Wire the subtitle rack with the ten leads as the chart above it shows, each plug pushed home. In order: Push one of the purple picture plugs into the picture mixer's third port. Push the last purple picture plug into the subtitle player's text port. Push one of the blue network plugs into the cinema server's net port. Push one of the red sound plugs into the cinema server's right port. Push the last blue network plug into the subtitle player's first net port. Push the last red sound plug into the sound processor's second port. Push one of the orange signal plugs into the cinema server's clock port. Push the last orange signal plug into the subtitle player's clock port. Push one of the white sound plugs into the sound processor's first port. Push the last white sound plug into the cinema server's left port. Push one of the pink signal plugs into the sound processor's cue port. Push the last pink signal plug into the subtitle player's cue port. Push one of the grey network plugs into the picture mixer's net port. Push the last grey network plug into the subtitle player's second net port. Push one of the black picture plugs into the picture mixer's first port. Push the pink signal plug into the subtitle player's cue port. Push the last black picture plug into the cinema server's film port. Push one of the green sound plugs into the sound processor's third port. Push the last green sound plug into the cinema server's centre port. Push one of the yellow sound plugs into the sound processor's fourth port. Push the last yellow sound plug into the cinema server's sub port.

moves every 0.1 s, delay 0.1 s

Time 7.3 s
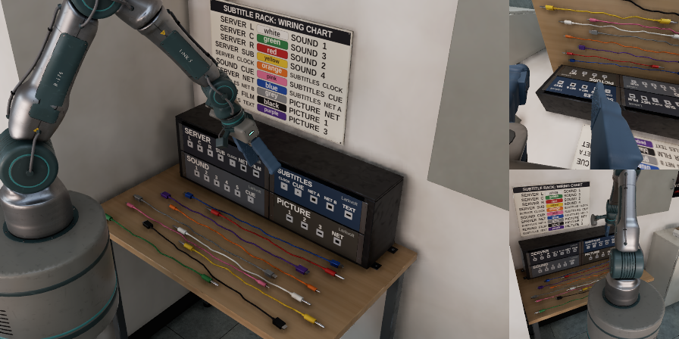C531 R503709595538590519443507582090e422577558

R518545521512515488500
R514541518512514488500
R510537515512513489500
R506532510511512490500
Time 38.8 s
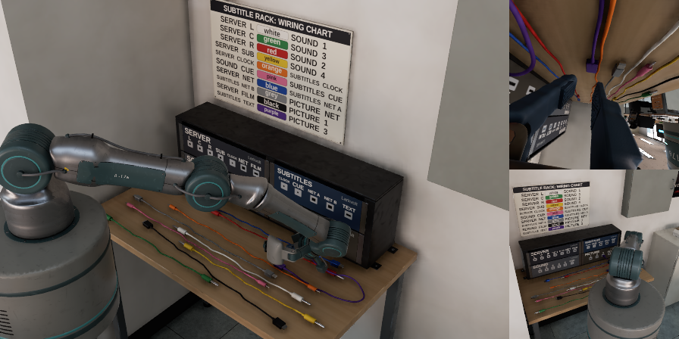C531 R516781587444564553426491433030e468695545

R496498499
hold
hold
hold
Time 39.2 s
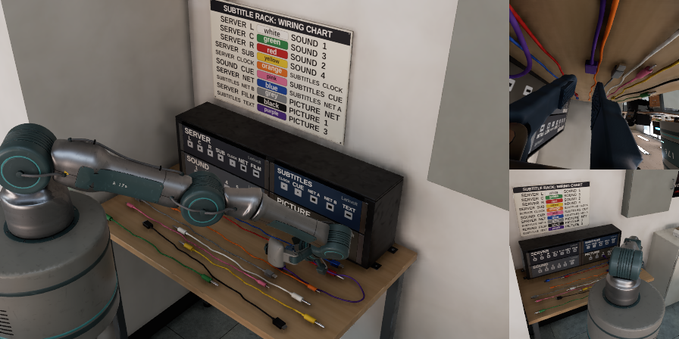C531 R516781587444563553426490433030e467698544

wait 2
R497496499500499499500
R497491499497496497500
R497485498494493494500
R497481497493491492500
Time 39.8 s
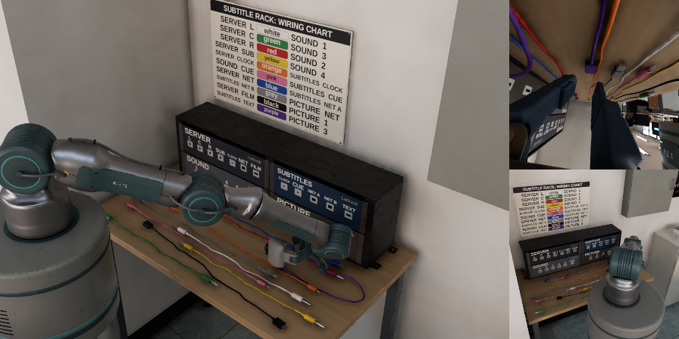C531 R516780587443566550428491431030e470687546

R497483496493492492500
R498488497495495495500
R498493498
hold
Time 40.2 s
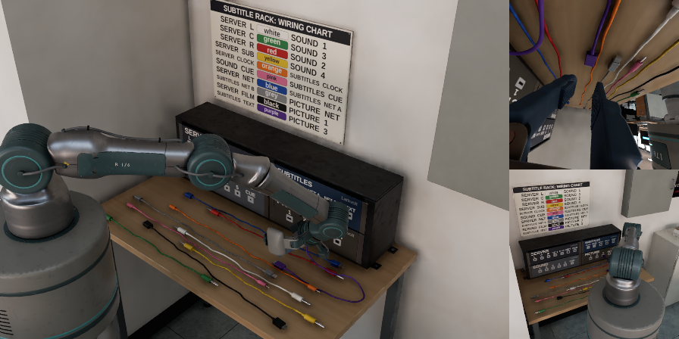C531 R516774586445574540434492426030e472673549

hold
hold
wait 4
Re500505500
R498497500e501504501
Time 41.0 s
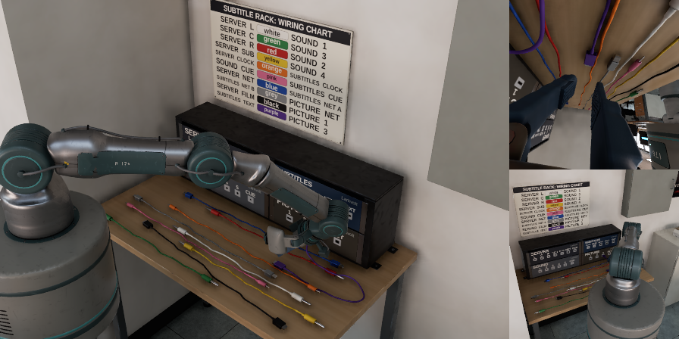C531 R516774585445574539434491425030e472673549

Re501503501
Re501503501
Re501505501
Re500504500
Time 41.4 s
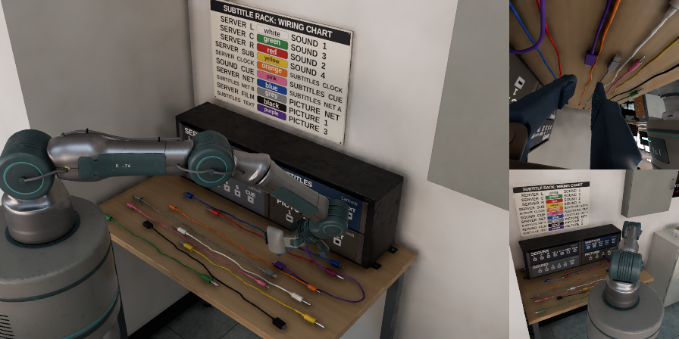C531 R516774586445574539434491425030e473672549

Re501505500
Re499507500
Re500507501
Re499507500
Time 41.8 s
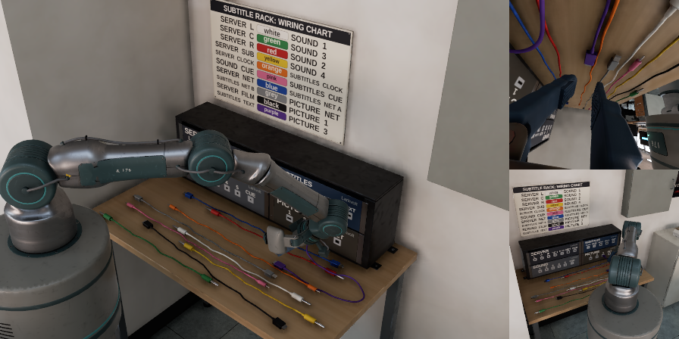C531 R516774586445574539434491425030e473672549

Re499507500
Re499508500
Re499510500
Re498509500
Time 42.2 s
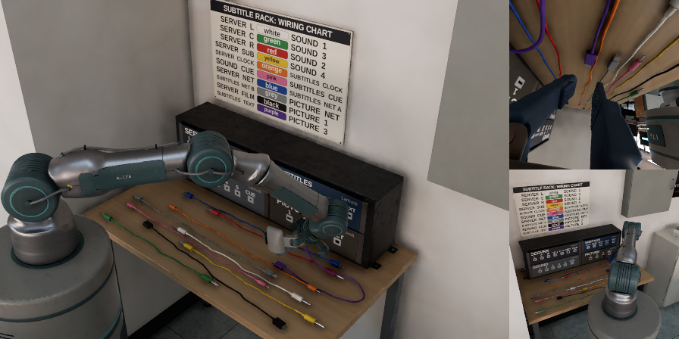C531 R516774586445574539434491425030e472673549

Re498510500
R498499499e498510500
Re499509500
Re499508500
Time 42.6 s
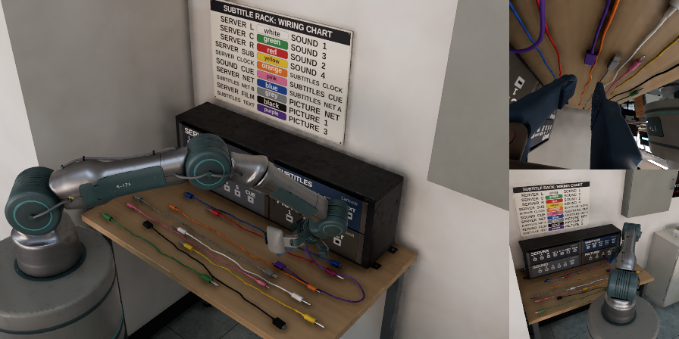C531 R516774585445574539434491425030e471675549

hold
R498500500e500508500
hold
hold
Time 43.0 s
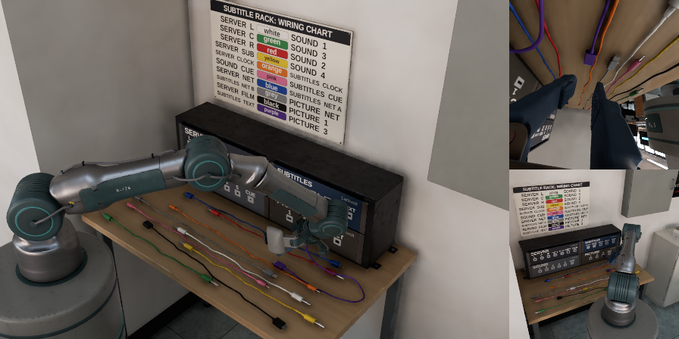C531 R516774585445574539434491425030e471675549

hold
hold
hold
R498505501503500503500
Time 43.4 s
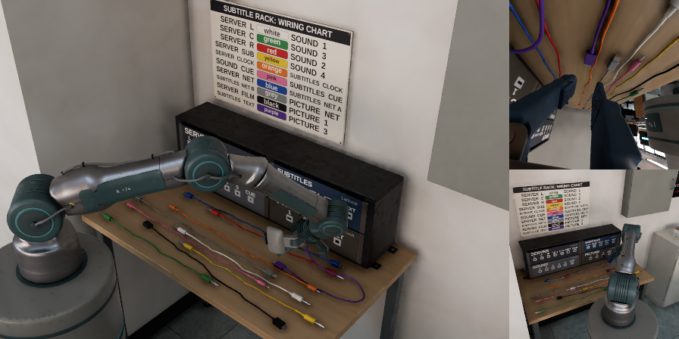C531 R516774586445574539434491425030e471676549

R498512502506501507500
R498520502509502510500
R498520502510503510500
R497519502509503509500
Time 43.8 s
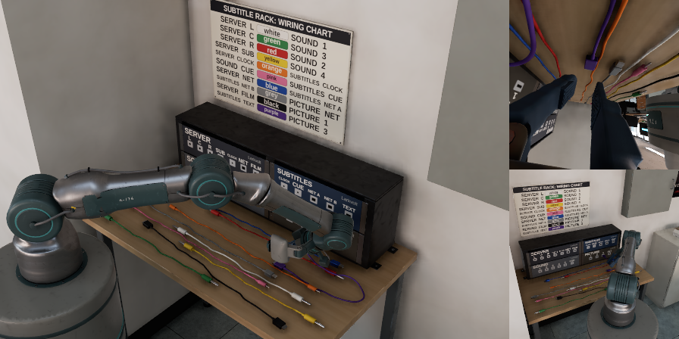C531 R516780586439564546434491425030e473687548

R497516501508503508500
R497516501505502505500
R497515500
R497510500
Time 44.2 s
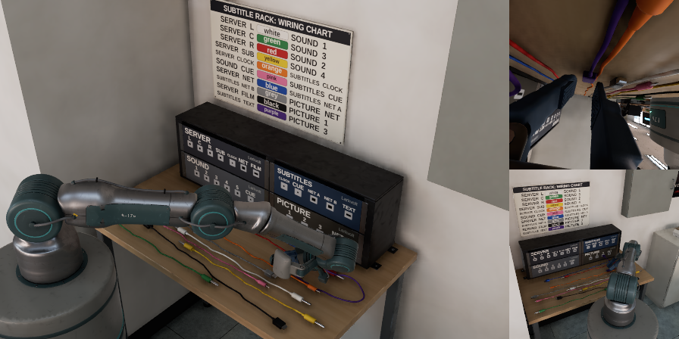C531 R515788587435554553432491427030e472710545

R497505499
R497504499500500500500
hold
hold
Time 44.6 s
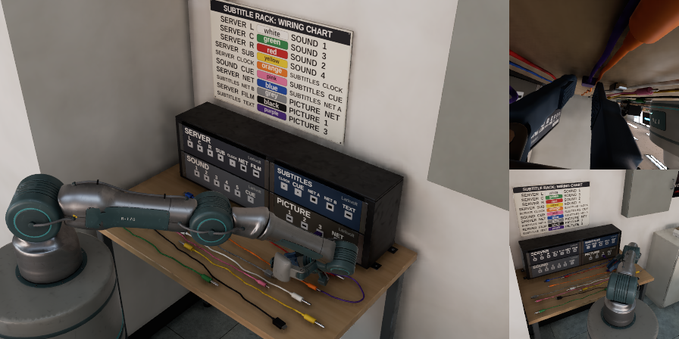C531 R515789587435554554433492427030e472713545

hold
hold
hold
R498501499
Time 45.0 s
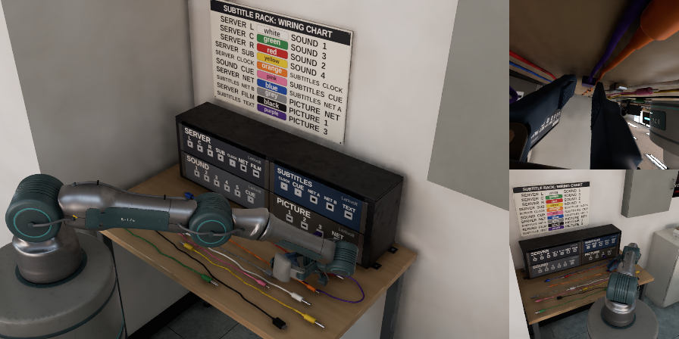C531 R515789587435553554433492427030e472713545

R498500499
R498501499
R498502499499500500482
hold
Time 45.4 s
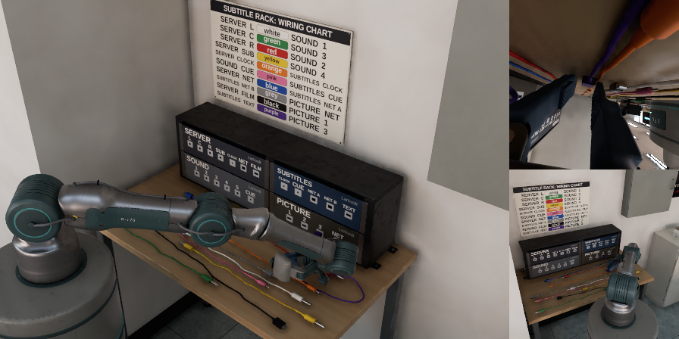C531 R515789587435553554433491427030e472714545

hold
hold
hold
hold
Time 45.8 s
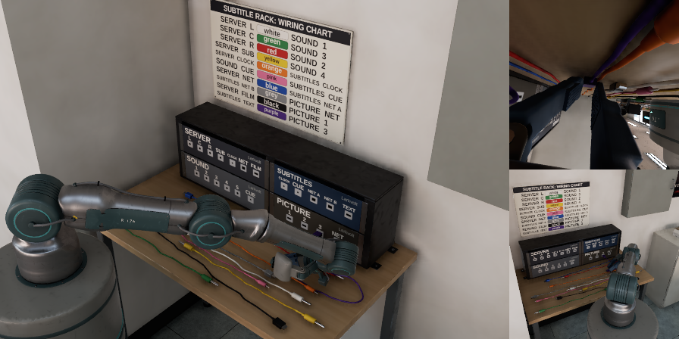C531 R516789587434553554433491427020e472715545

hold
R498503498500500499490
hold
hold
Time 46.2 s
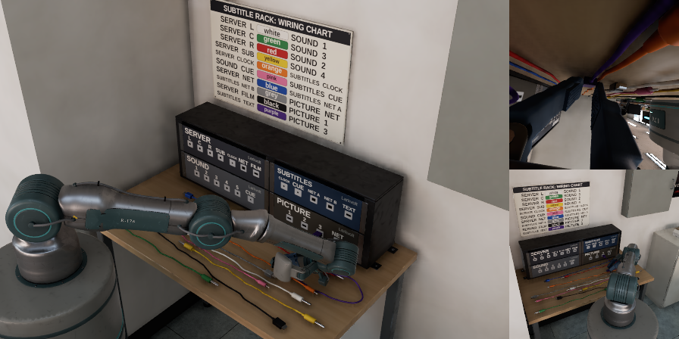C531 R515789587434553554433491426020e472715545

hold
hold
hold
R498495499
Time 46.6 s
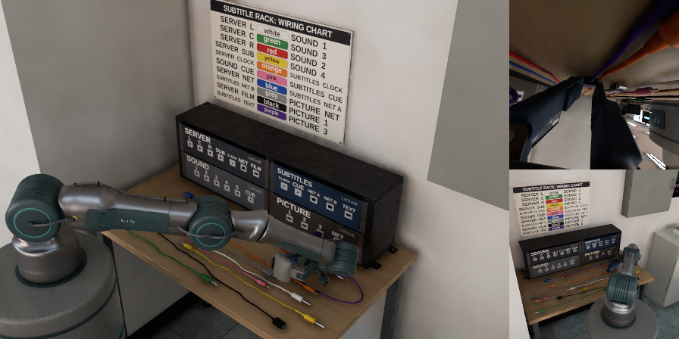C531 R515789587434553554433491426020e472716545

R498488499
R498485499
R497487499
R497492499
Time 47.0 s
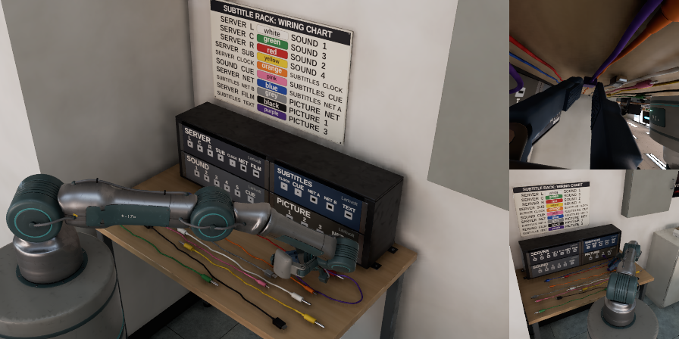C531 R516785587435554554433491427019e473707545

hold
hold
hold
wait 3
R497498500
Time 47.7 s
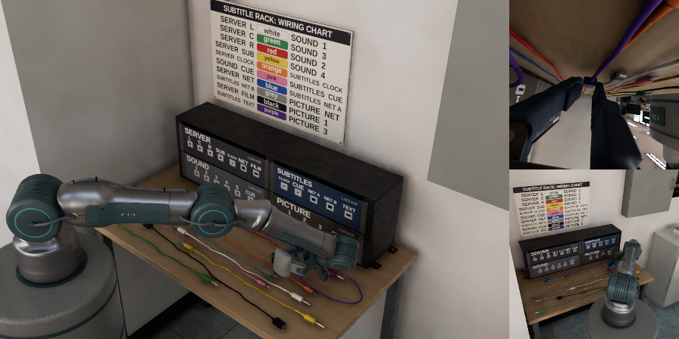C531 R515784587435554553433491427019e473706545

hold
hold
hold
R499492500500507500500
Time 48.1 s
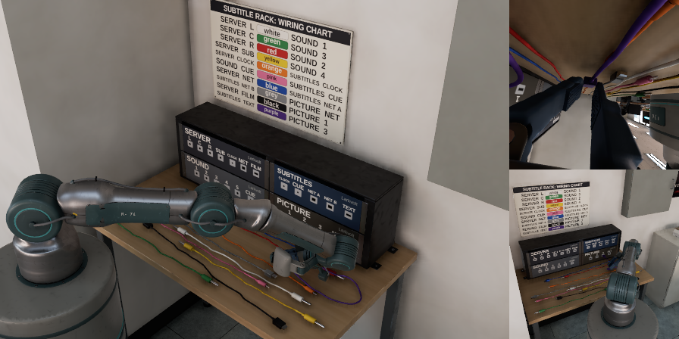C531 R515784587435554553433491427019e473706545

R501485501500514500500
R504475499499519500500
R506472499499520500500
R510471499499520500500
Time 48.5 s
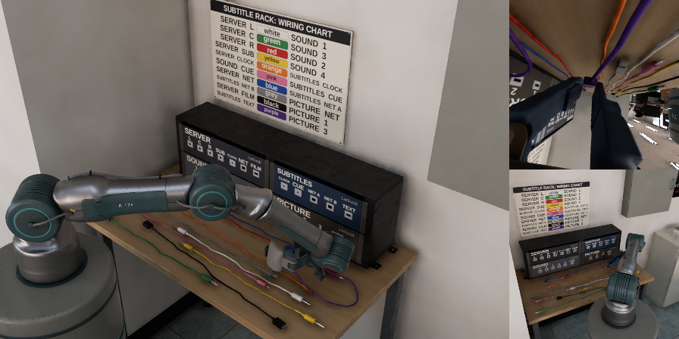C531 R517777587449554567418490444019e473685540

R513472498500520500500
R516473498500520500500
R519474497500521500500
R521476497500521500500
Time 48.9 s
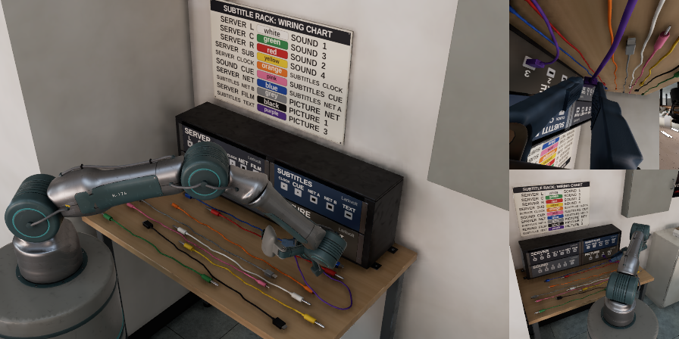C531 R524766587470554578405490470019e470670536

R522478496500520500500
R523479496500520501500
R524480496500520501500
R525480497500521500500
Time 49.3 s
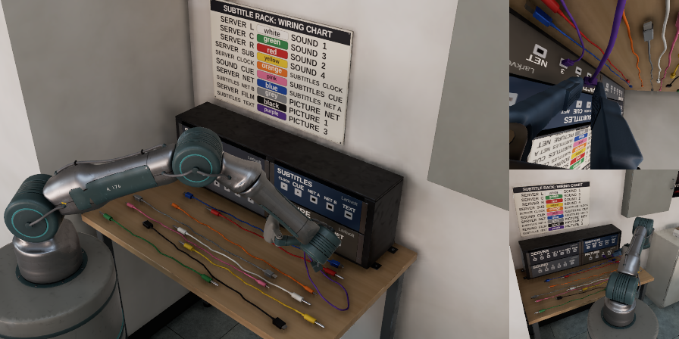C531 R534758585492554584401488498019e467660533

R526481498500521500500
R526482499500521500500
R527484501500520500500
R527486504500520500500
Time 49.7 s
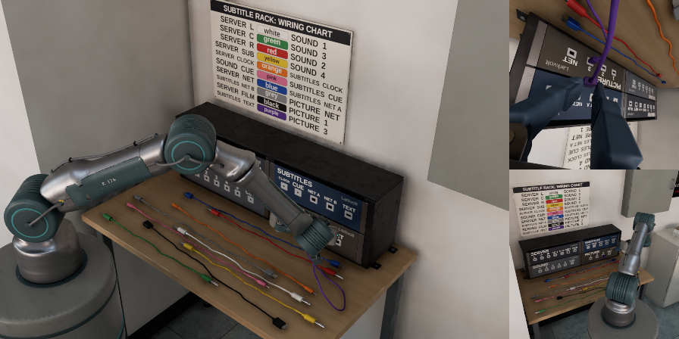C531 R545752585516555582404488527019e463652533

R527489507500520500500
R526492511500521500500
R524495514500521500500
R518498514500518500500
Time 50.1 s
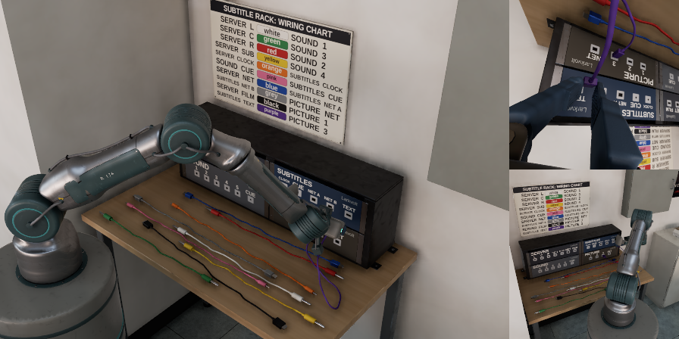C531 R556749589538555574416487553019e461648539

R513499511500514499500
R506499506500508499500
hold
hold
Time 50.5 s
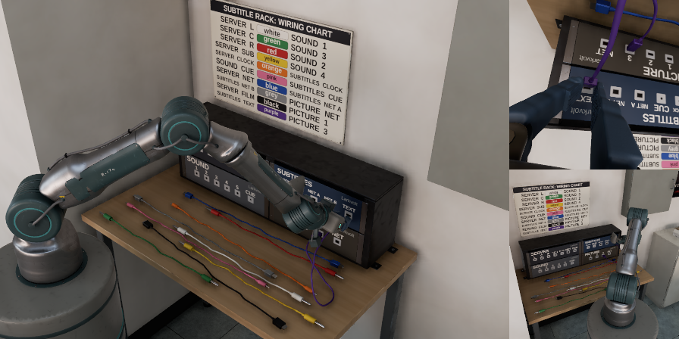C531 R560750592548555568424488563019e460647543

hold
hold
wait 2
R499497500501500500500
R500496502502500501500
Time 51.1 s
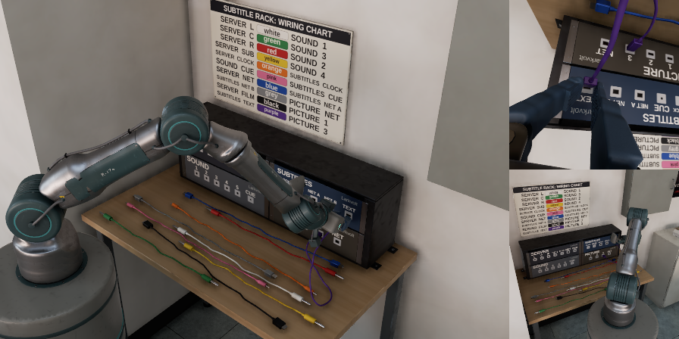C531 R560750592548555569423488563019e460647542

R501496503
R502497505
R502497505
R502498505
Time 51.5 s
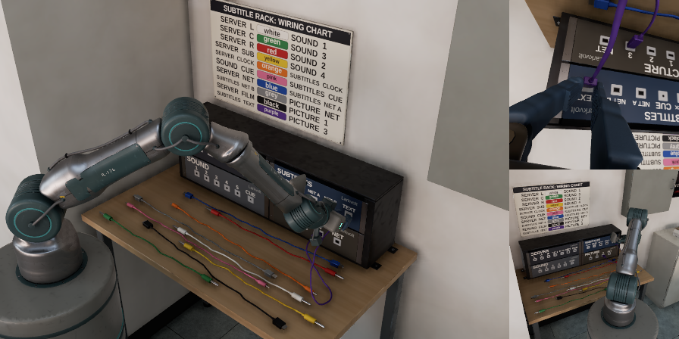C531 R561749594547554570423486563019e461648543

R502498504
R503498504
R503497504
R503497504
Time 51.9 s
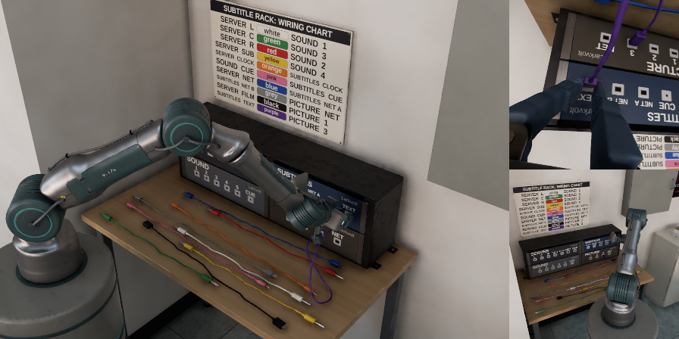C531 R562749595547555569424486563019e461649544

R499498500
hold
hold
hold
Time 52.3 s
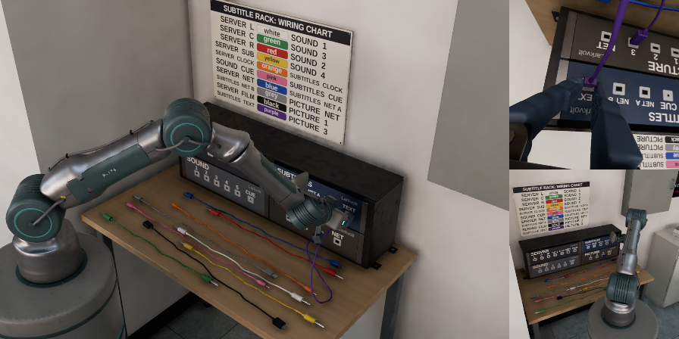C531 R563749596547554569424486563019e461649544

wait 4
R499498500
R500498502
R502498504
R503498506
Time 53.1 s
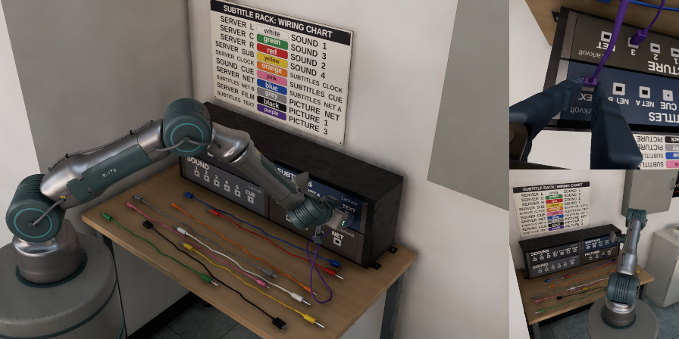C531 R563749596547555569424486563019e461649544

R504498507
R505498509501500499500
R506498510
hold
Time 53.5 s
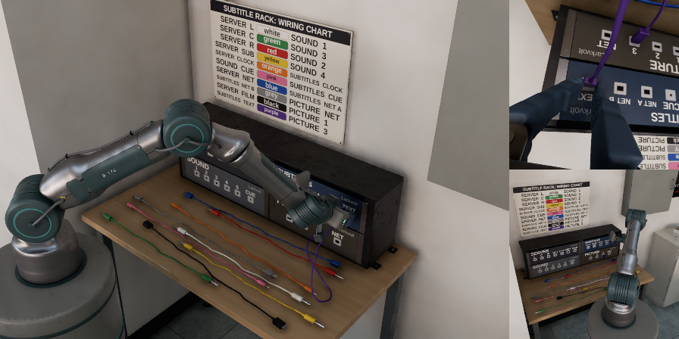C531 R563749597547555569424486563019e462650545

R499498500501500499500
hold
hold
R498498501500500500500
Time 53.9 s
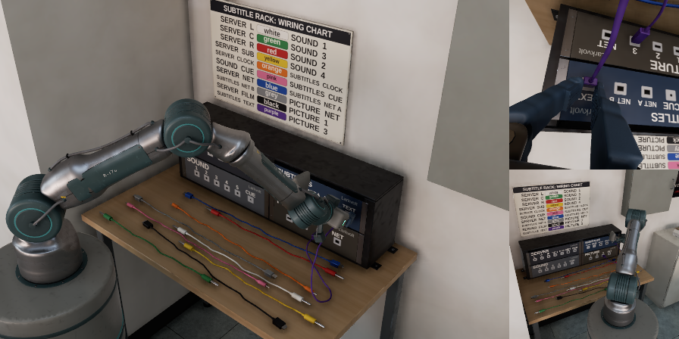C531 R563749597547555569424486563019e462650545

hold
hold
R498498501501500500510
R497498501
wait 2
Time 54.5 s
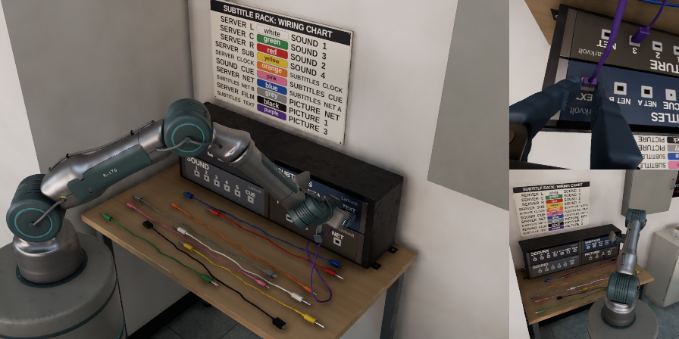C531 R563749597547554569424486563029e461649545

hold
R497497498500499500500
R490491493499495500500
R481484486498490500496
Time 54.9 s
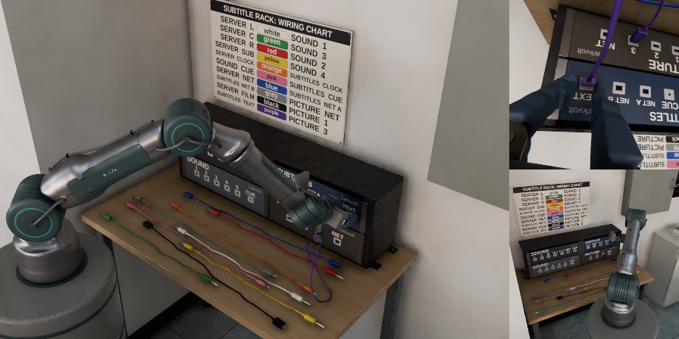C531 R562748596545555570422486561030e461648544

R466477482498486500500
R454475482498485501500
R444478491498484501500
R440485502497484501500
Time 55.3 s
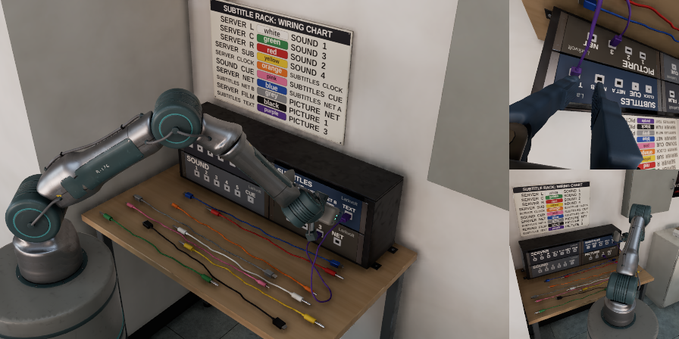C531 R546739590531557576412487546026e455637538

R439494514497483501500
R440499521497483501500
R443504527497483502500
R445506530497484501500
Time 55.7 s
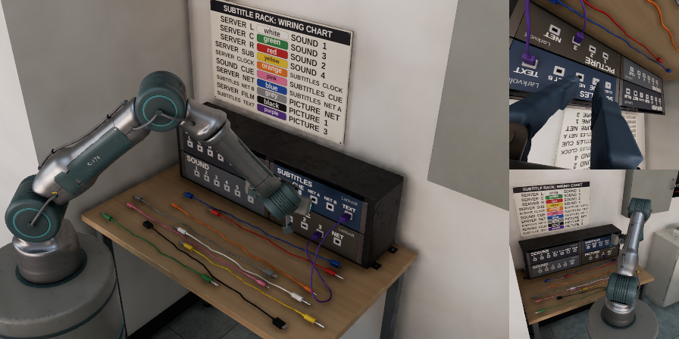C531 R522738597514560579404488526026e448630541

R447509534497484501500
R448510535498484500500
R450511537498484500500
R452511537498484500500
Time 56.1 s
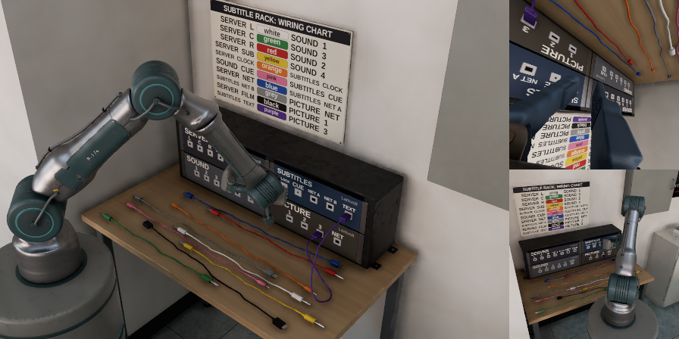C531 R502743611497563578401488505026e445628550

R453512539497484500500
R454513539497484500500
R455514540498484500500
R456514540498484499500
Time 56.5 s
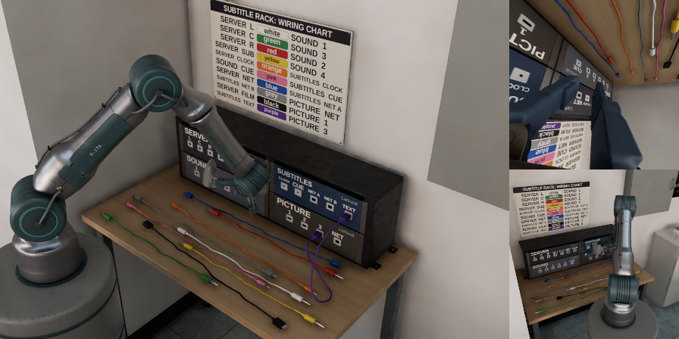C531 R486748625482566573402489486026e443628558

R457514541498484499500
R458514541498485499500
R459515541498485499500
R461515542498485499500
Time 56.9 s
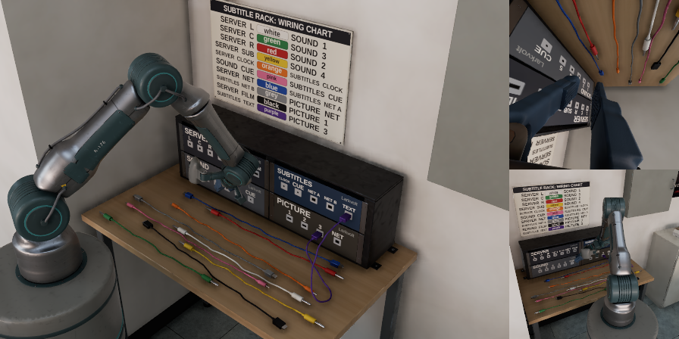C531 R468755644466568565408489463026e441633575

R461516542498485498500
R462516543499485498500
R463517543499485498500
R464518543499485498500
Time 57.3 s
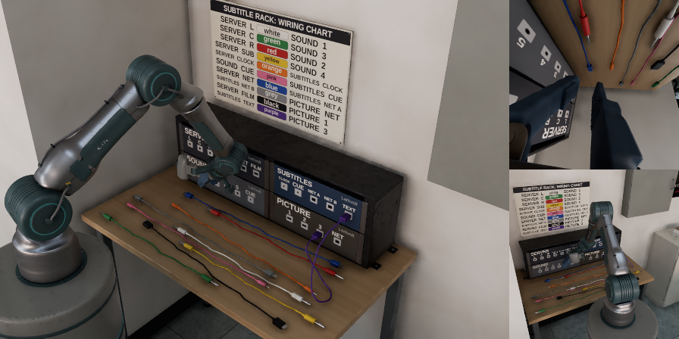C531 R453762662455571554418490444026e437641589

R466521543499485498500
R469522541499485498500
R476522532499487498500
R484520520499490499500
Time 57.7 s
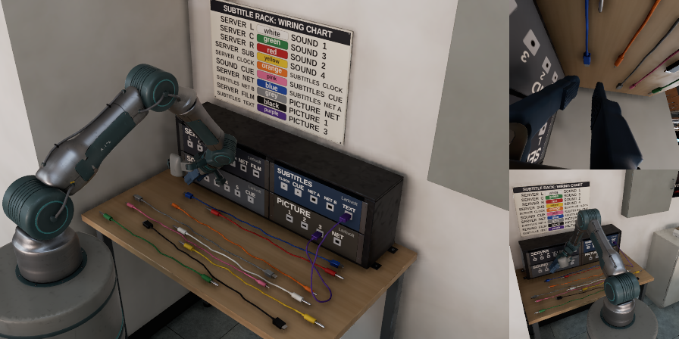C531 R442771677447573543429490430026e434650601

R493512508500495499500
hold
hold
R499498499
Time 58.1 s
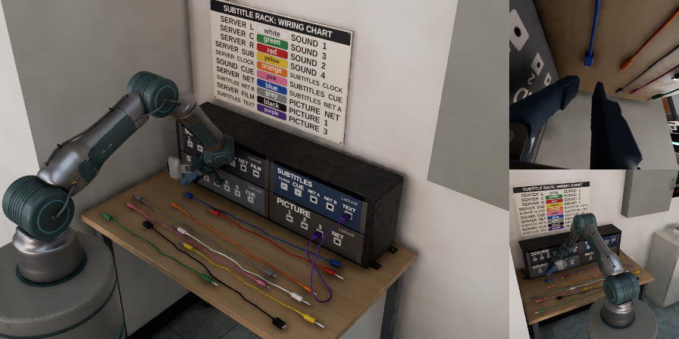C531 R439775680445574539434491425026e432656606

hold
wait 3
R501499499
hold
hold
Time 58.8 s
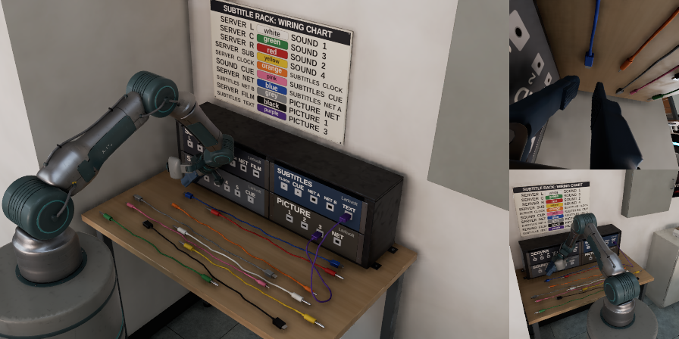C531 R440775680445574540434491426026e433657606

hold
R500510503505501506500
R500520506511503512500
R501527505513504514500
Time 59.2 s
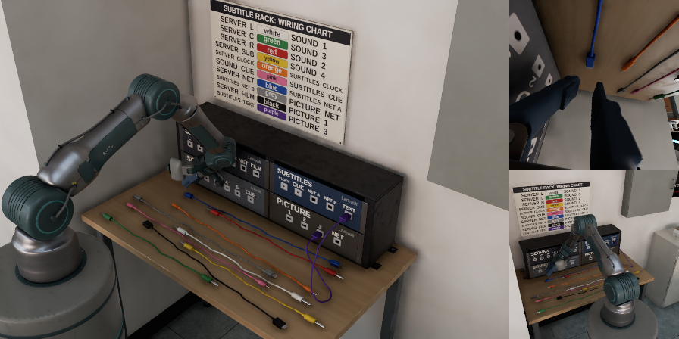C531 R440779681440567545433490426026e436664606

R500522503512504512500
R499519500507502508500
R499517499
R499511500
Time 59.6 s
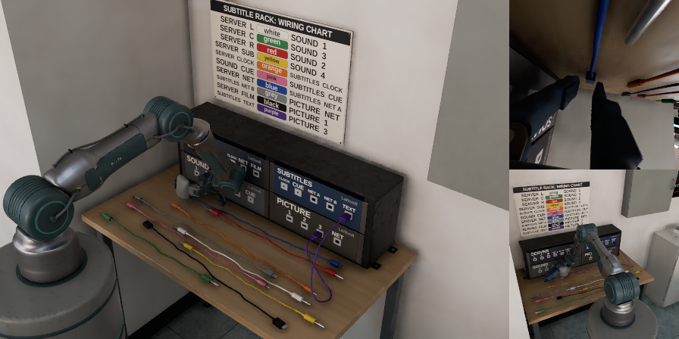C531 R440788682435554553432490427026e441677606

R498506500
hold
hold
R499501500500500500483
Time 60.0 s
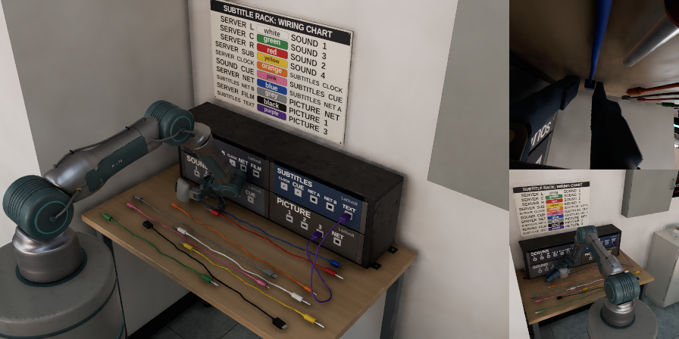C531 R440790682435554553432491427025e441678607

hold
hold
hold
hold
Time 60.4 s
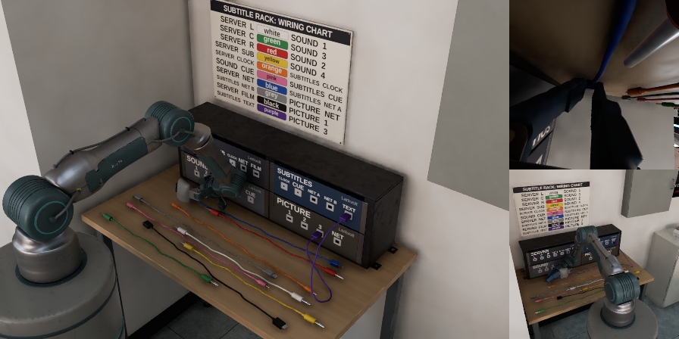C531 R440789682435553554432490427015e442679607

hold
R498501499
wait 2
R497488497504504504500
R497473494508508508500
R499455489511510510500
R500445484511510510500
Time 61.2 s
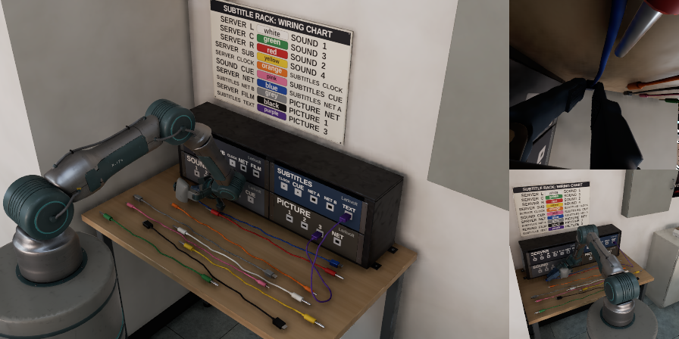C531 R440783681436545562428491432015e443672603

R500441482511510510500
R501441482511510510500
R502441481511509509500
R503441480511509508500
